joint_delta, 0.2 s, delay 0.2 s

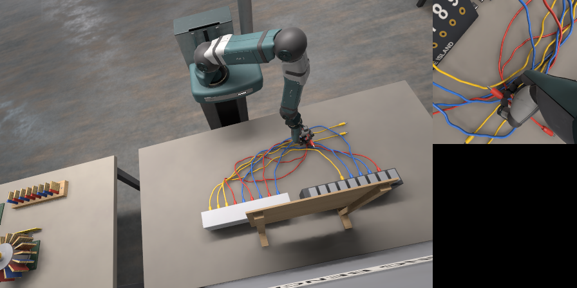R joints -58 60 122 -25 144, 301 396 878, 11 83 -54, 21 -55 -81, 0, tips 18 41 106, 19 56 107, 7 45 63. Torso joints 817. Base. Camera 799 75 2004, -45 -11 -89, 12 98 -18

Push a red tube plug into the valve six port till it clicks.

R523502459546528500t502517489i503485490m500500500 B500500500
